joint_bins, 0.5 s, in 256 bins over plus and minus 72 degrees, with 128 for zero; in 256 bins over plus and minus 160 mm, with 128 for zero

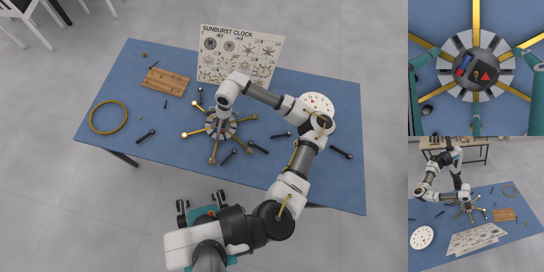R joints 89 52 -80 102 -94 94 -103, 521 -192 845, 1 0 -100, 89 -45 1, 163, tips 0 -87 199, 75 44 200, -78 46 199. Torso joints 256. Base. Camera 131 -18 1755, 35 -8 -93, -22 -98 0

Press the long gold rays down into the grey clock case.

130 128 130 129 129 130 128 81 128 126 129 131 130 129 125 130 129 128 128 128 128
